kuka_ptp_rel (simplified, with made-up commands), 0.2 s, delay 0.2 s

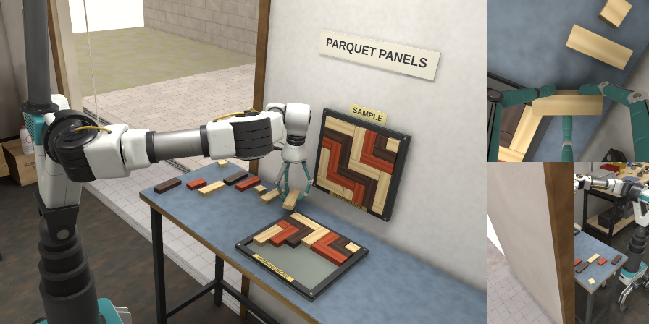R joints 110 38 -112 86 101 -77 41, 693 -245 54, 1 0 -100, 100 7 1, 43, tips 0 -26 199, 23 13 199, -27 15 199. Torso joints 266. Base. Camera -162 -1114 797, 53 71 -46, 81 -58 5

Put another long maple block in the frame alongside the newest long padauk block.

PTP_REL {A1 0.92, A2 6.68, A3 -0.40, A4 3.49, A5 -1.03, A6 -1.22, A7 -14.99}
GRIP(27.0)
